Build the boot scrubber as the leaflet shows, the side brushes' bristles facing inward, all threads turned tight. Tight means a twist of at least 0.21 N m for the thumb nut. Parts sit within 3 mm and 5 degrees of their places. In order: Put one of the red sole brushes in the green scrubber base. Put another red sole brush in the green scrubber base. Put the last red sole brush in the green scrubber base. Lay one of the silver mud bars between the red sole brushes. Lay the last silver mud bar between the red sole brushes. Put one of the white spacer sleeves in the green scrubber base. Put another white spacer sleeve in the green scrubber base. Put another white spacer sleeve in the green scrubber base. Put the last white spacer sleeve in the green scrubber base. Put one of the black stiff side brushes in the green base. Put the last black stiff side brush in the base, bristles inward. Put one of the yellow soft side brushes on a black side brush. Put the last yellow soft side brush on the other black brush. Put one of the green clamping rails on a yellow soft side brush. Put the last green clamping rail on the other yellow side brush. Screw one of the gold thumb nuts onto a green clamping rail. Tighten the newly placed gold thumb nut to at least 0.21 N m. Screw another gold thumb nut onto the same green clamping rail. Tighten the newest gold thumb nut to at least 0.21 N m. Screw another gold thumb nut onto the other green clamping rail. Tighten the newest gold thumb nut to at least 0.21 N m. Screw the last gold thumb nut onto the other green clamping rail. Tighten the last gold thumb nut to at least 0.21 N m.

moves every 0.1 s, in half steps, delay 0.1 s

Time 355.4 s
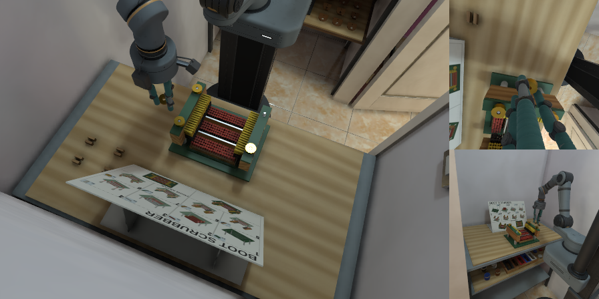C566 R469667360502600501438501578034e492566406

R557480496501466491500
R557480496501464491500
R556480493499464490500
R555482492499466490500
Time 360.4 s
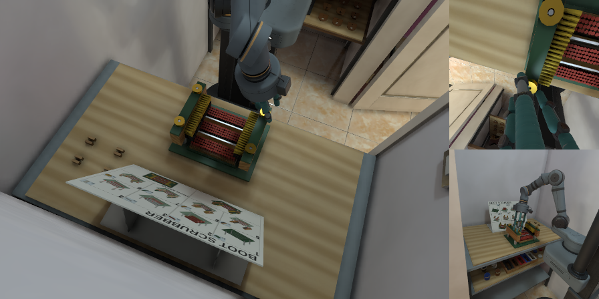C566 R537667355529595510421530446045e510567398

R497506498489482521500
R498508496487478525500
R496506495487478525500
R498504496489480524500
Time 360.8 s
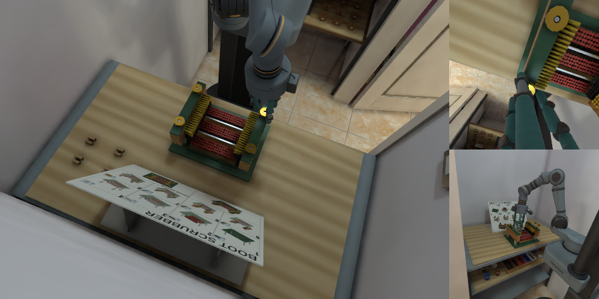C566 R537669355513599505426513434045e516565401

R498504496493484519500
R499504497495490511500
R498502499498494506500
hold
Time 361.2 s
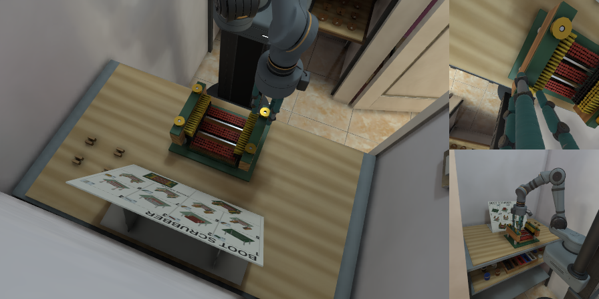C566 R536670354501600500432501426045e519565402

hold
R500500500500456500491
R500500500500410500500
R499500502500394500500
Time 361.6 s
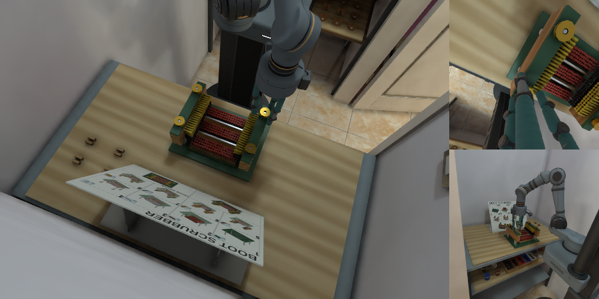C566 R536670354500600500452500412041e519565401

R499500502500394500500
R500500500501394498500
R500500500503394499500
R498500499502394501500
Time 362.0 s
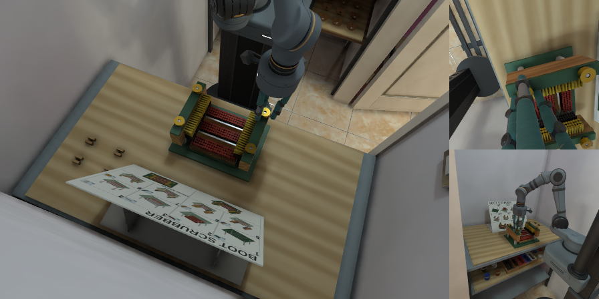C566 R536669354500600500531500405036e517566401

R500500500500392500500
R500500500501392498500
R500500500501400498500
R500500500500438500500
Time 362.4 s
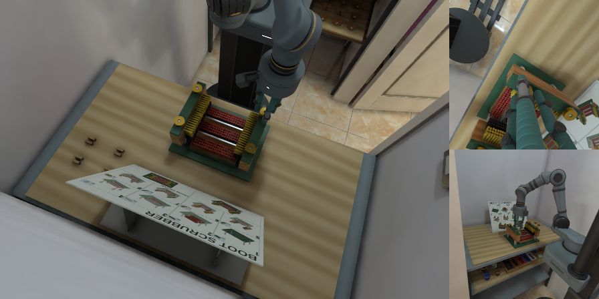C566 R536669354500600500594500465036e516567401

hold
hold
R500500500500500500485
hold
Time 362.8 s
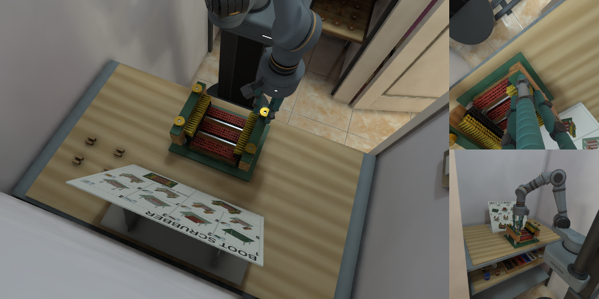C566 R536669354500600500597500474036e516567401

hold
hold
hold
hold
